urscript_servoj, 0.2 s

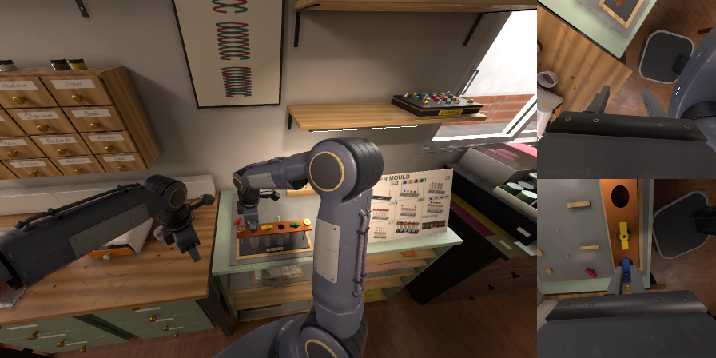R joints -20 25 -15 102 -17 57 127, 449 -192 172, 0 -1 -100, -93 36 0, 14. L joints -17 30 25 95 -29 74 -29, 403 19 244, 0 0 -100, -99 -14 0, 60. Torso joints 533. Base. Camera 47 -41 737, 68 -37 -63, -48 -88 0
servoj([-0.3423, 0.4424, -0.2562, 1.7826, -0.2974, 0.9875, 2.2221]) # right
rq_move(223) # right
servoj([-0.2933, 0.5207, 0.4420, 1.6633, -0.5005, 1.2885, -0.5071]) # left
rq_move(116) # left
set_torso([0.533])
set_base([0.000, 0.000, 0.0000])

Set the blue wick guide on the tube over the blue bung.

servoj([-0.3365, 0.4482, -0.2563, 1.7919, -0.2943, 0.9683, 2.2195]) # right
rq_move(234) # right
servoj([-0.2934, 0.5201, 0.4421, 1.6643, -0.5006, 1.2878, -0.5066]) # left
set_base([0.000, 0.000, -0.0004])
